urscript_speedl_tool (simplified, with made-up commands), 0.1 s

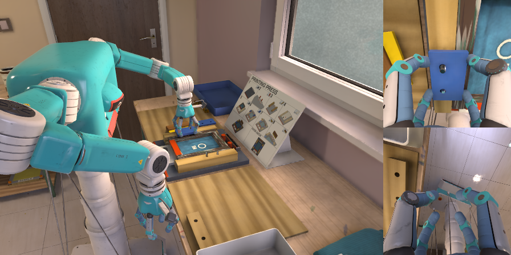R -108 581 536, 0 100 0, -97 0 23, 40, tips 0 -27 123, 27 0 123, 0 27 123, -27 0 123. L -47 630 1137, 0 100 0, 89 0 -45, 73, tips 0 45 123, 40 0 123, 0 -41 123, -44 0 123. Base. Camera 703, -2 48 88, 100 3 0

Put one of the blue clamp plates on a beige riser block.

right: speedl(in_tool([0.000, 0.000, 0.000, 0.00, 0.00, 0.00]), a=5)
right: rq_move(173)
right: set_thumb([0.000, 0.000, 0.000])
right: set_index([0.000, 0.000, 0.000])
right: set_middle([0.000, 0.000, 0.000])
right: set_ring([0.000, 0.000, 0.000])
left: speedl(in_tool([0.000, 0.000, 0.000, 0.00, 0.00, 0.00]), a=5)
left: rq_move(137)
left: set_thumb([0.000, 0.000, 0.000])
left: set_index([0.000, 0.000, 0.000])
left: set_middle([0.000, 0.000, 0.000])
left: set_ring([0.000, 0.000, 0.000])
set_base([0.000, 0.000, 0.00])
